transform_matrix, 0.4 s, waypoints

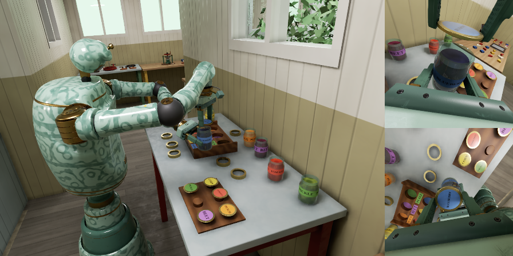R 530 -60 265, -1 1 -100, -68 -73 0, 62. L 521 -57 171, 69 -64 -34, -68 -73 0, 67. Base. Camera 336 -1038 662, 12 91 -40, 99 -16 -6
right matrix: 0.735 -0.678 -0.005 0.530 -0.678 -0.735 0.009 -0.060 -0.010 -0.003 -1.000 0.265; gripper: 0.062
left matrix: 0.252 -0.679 0.689 0.521 -0.232 -0.734 -0.638 -0.057 0.939 0.001 -0.343 0.171; gripper: 0.067
base: 0.000 0.000 0.000

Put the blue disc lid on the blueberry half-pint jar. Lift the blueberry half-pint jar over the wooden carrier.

right matrix: 0.735 -0.678 0.001 0.525 -0.678 -0.735 0.004 -0.060 -0.002 -0.004 -1.000 0.256; gripper: 0.053
left matrix: 0.250 -0.679 0.690 0.520 -0.231 -0.734 -0.639 -0.057 0.940 0.000 -0.341 0.172; gripper: 0.055
